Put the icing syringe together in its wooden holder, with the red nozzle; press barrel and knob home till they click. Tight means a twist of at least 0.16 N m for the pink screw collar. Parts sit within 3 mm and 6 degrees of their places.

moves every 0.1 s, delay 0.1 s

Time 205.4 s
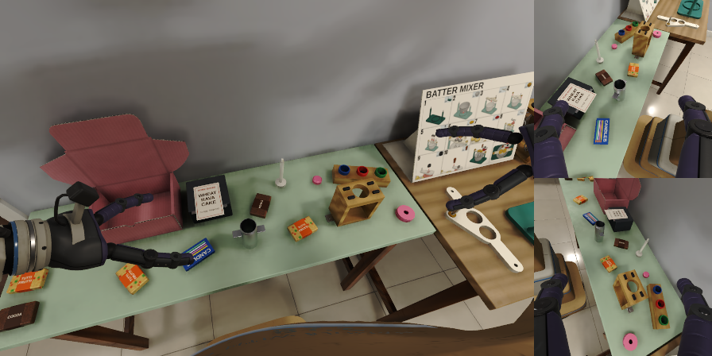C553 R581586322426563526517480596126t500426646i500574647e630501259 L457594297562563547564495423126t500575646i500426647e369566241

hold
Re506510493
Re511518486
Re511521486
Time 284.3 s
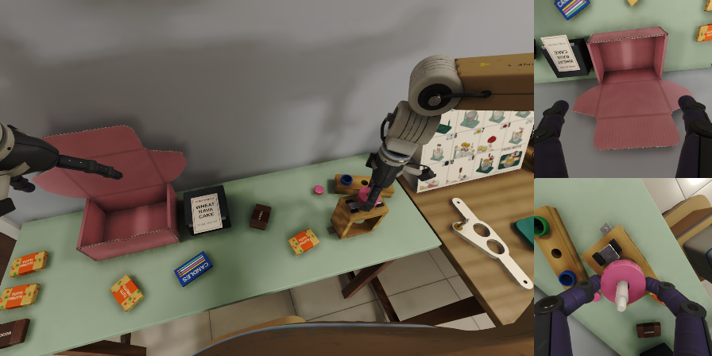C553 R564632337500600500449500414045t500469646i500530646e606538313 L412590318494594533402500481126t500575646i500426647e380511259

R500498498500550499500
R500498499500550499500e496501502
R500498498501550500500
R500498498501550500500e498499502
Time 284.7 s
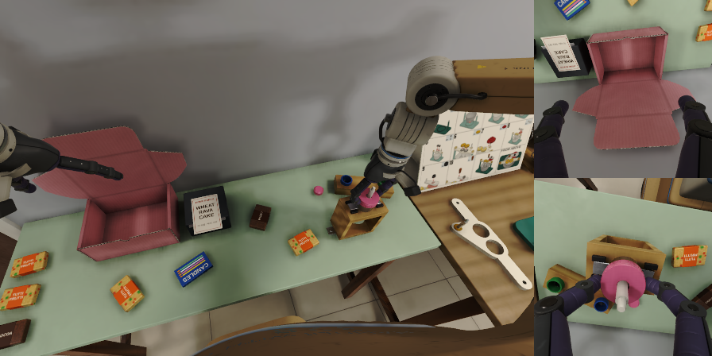C553 R564633338500600500404500473045t500469646i500531646e605541313 L412591318494594533402500481126t500575646i500426647e380512259

R500498498500547500500
R500498499500530500500e497499502
hold
hold
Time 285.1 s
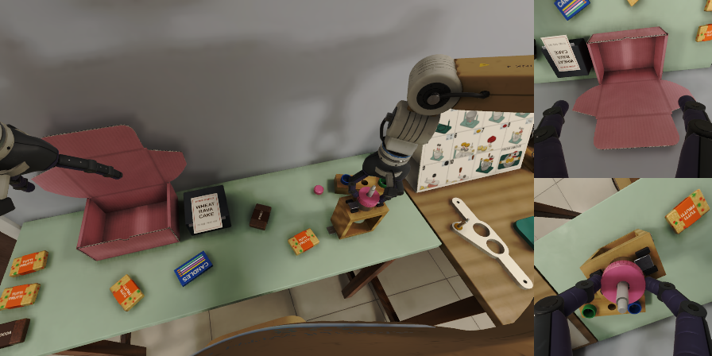C553 R564632337500600500403500526045t500469646i500531646e606540314 L412590318494594534402500481126t500575646i500426647e380511259

hold
Rt500513497i500481495
Rt500504499i500493499
Rt500499500i500501500
Rt500497500i500503500
Rt500495500i500505500
R500498498t500492500i500508500
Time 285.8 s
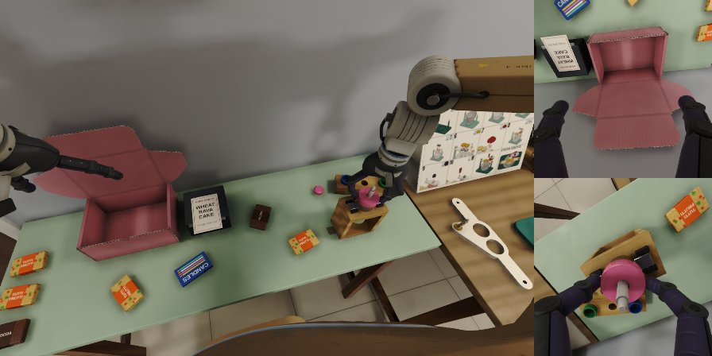C553 R564632337500600500404500526050t500466646i500533646e606540313 L412591318494594533402500481126t500575646i500426647e380511259

hold
Ri500504500
Rt500499500
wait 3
R500487499e499490501
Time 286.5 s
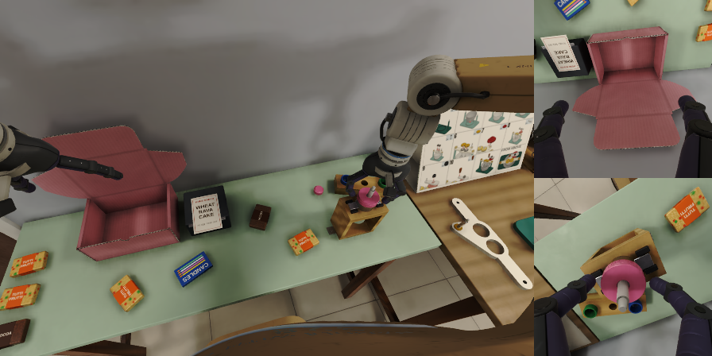C553 R564632337500600500404500527064t500459646i500540646e606540313 L412591318494594533402500481126t500575646i500426647e380511259

R500474499t500505500i500495500e500480500
R498465502501500500500e498475500
R495464507502500499500t500505500i500495500e494477502
R487478521504500498500t500505500i500495500
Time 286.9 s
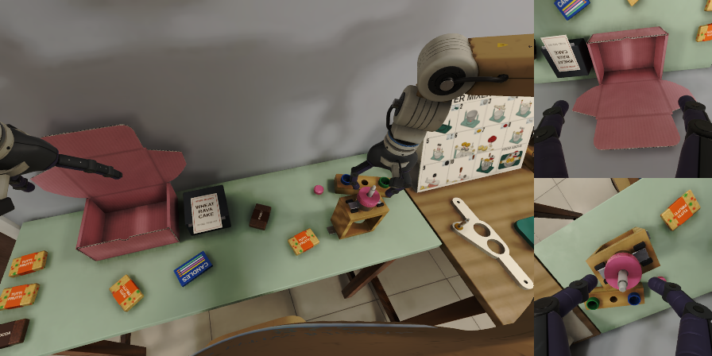C553 R564623338500600501404500527057t500463646i500537646e606532313 L412590318494594533402500481126t500575646i500426647e380511259

R480496535506500498500t500501500i500499500
R476510539507500498500t500509499i500486498
R476519536508500498500t500502500i500497500
R477527529508500498500t500510498i500486497
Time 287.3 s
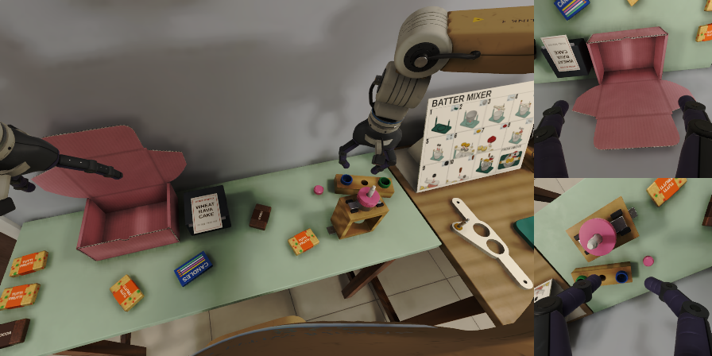C553 R556620352503600509404501527048t500467646i500532646e595530318 L412590318494594533402500481126t500575646i500426647e380511259

R477535523509500498500t500498501i500504501
R480540515509499498500
R482544508509499498500t500495501e473529504
R486547502509500498500e476530501
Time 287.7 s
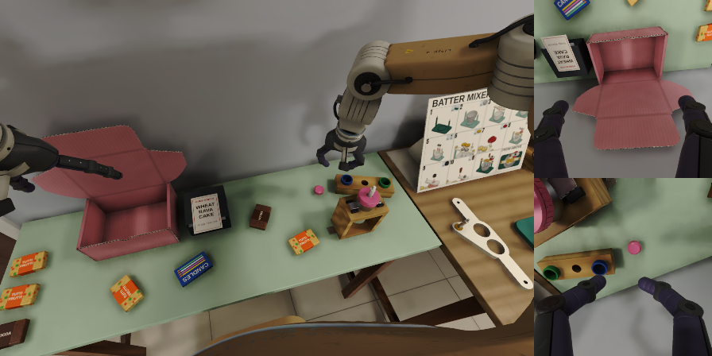C553 R547634363506598519404501527041t500470646i500528646e582540323 L412590317494594533402500481126t500575646i500426647e380511258

R490547498509500498500e479533498
R494540496508500499500e486529496
R498529497506499499500
R500516497
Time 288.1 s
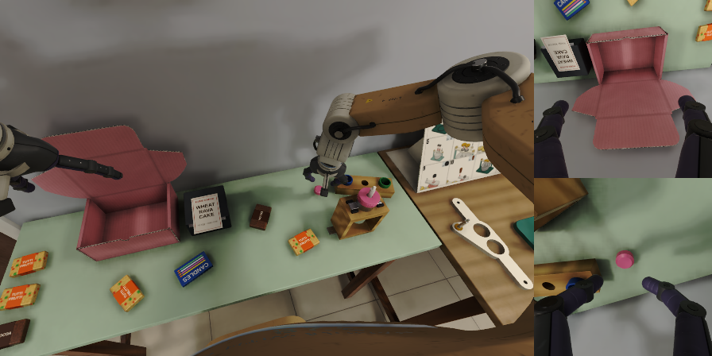C553 R542654364509595530404501527046t500468646i500531647e573552322 L412590317494594533402500481126t500575646i500426647e380511258

hold
hold
hold
hold
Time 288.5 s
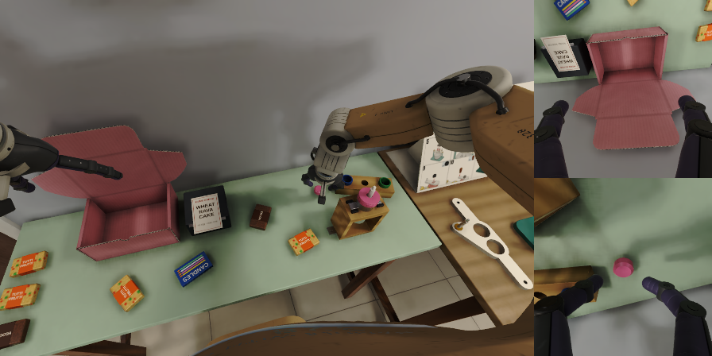C553 R541658363510594533403501526046t500468646i500531647e571556322 L412590317494594533402500481126t500575646i500426647e380511259

R501499499
R502499499
hold
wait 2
R500506501
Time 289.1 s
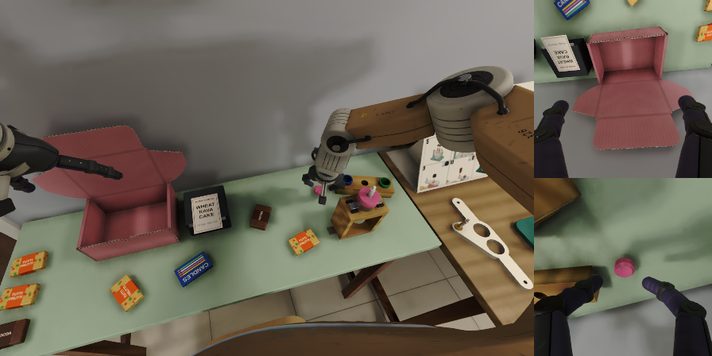C553 R542659364510594533403501526046t500468646i500531647e572556322 L412590317494594533402500481126t500575646i500426647e380511259

R500513504
R501515505
R502515504t500505500i500495500
R502514504
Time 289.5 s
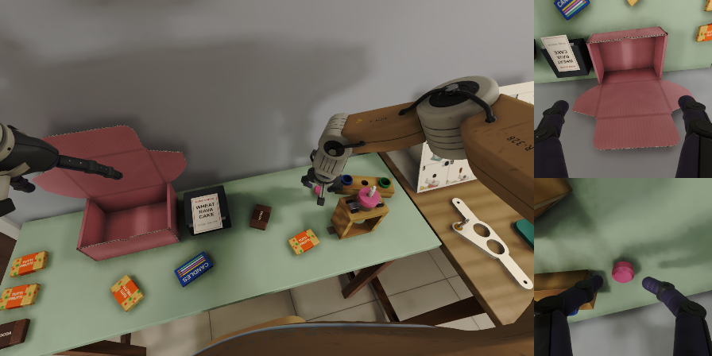C553 R542664365510594532403501526046t500468646i500531647e569559321 L412590317494594533402500481126t500575646i500426647e380511259

R502512503t500505500i500495500
R502506502t500505500i500495500
Rt500505500i500495500
Rt500505500i500495500
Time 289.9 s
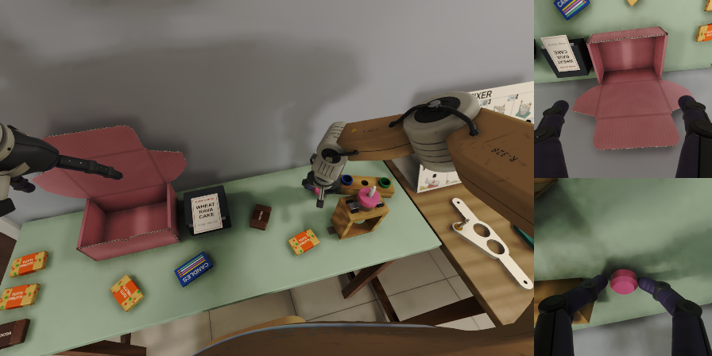C553 R543669367510594533403501526034t500474646i500525647e566564319 L412590317494594533402500481126t500575646i500426647e380511259

Rt500505500i500495500
Rt500503499i500495499
Rt500509497i500486495
Rt500514494i500478491
